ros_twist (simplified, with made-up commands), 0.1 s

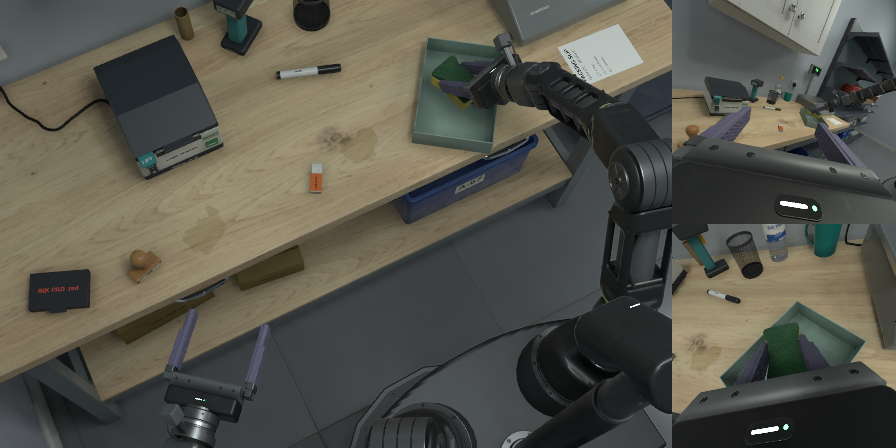R 649 -270 83, 67 18 -72, 26 -97 0, 50. L 367 350 227, 74 -67 -7, -66 -74 9, 110. Camera -39 369 1577, 33 -17 -93, -48 -88 0

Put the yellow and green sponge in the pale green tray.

right_twist: {linear: {x: 0.007, y: -0.015, z: -0.150}, angular: {x: 0.00, y: 0.02, z: 0.11}}
right_gripper: {position: 0.049}
left_twist: {linear: {x: 0.000, y: 0.000, z: 0.000}, angular: {x: 0.00, y: 0.00, z: 0.00}}
left_gripper: {position: 0.110}
